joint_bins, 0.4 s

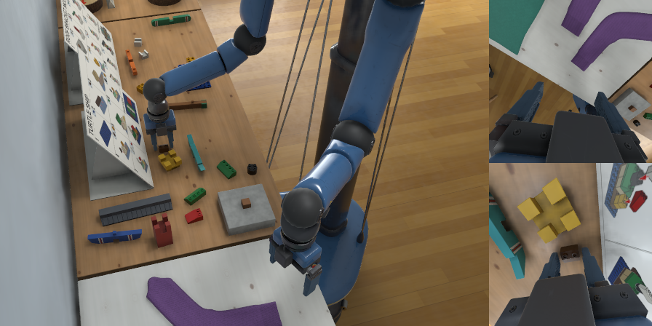R joints 18 1 76 0 -77 -82, 405 -322 25, -1 0 -100, 90 -44 -1, 41. L joints 22 23 90 0 -112 -22, 528 394 262, 0 0 -100, 0 -100 0, 94. Torso joints 817. Base. Camera 1017 788 1258, -45 -52 -73, -77 64 2

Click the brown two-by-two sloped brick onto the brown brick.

129 128 124 129 133 127 113 128 128 128 128 128 128 255 128 128 128 128
